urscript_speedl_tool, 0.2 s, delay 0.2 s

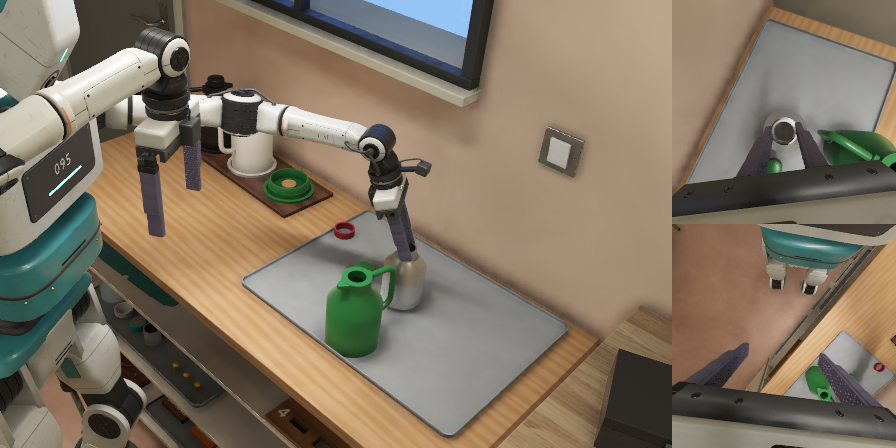R -224 673 985, 0 100 0, 25 0 97, 128. L 203 954 1268, 32 94 -7, -23 0 -97, 41. Base. Camera 1107, 3 58 82, 100 -5 0

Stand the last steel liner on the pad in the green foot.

speedl(in_tool([0.000, 0.000, 0.000, 0.00, 0.00, 0.00]), a=5) # right
rq_move(0) # right
speedl(in_tool([-0.032, -0.067, -0.135, 0.00, 0.00, 0.00]), a=5) # left
rq_move(192) # left
set_base([0.000, 0.000, 0.00])
